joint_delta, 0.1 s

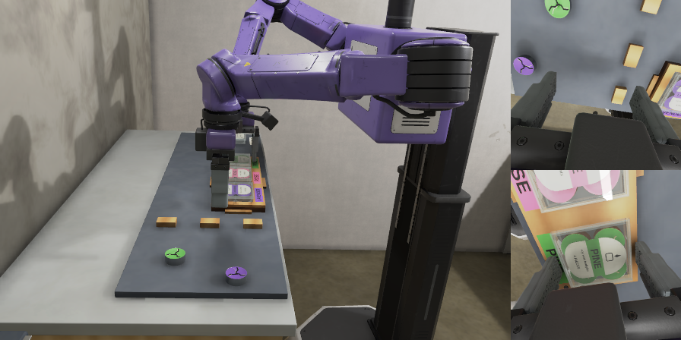R joints 120 21 46 111 -54 -61 1, 430 -79 52, 0 0 -100, 100 -4 0, 94. L joints 113 68 63 108 -53 -99 66, 478 322 125, 0 0 -100, -4 -100 0, 94. Torso joints 739. Base. Camera 493 1081 454, -10 -93 -36, -100 9 4

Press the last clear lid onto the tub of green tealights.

R543516514513551465496500 L500501500501500500500500 B500500500
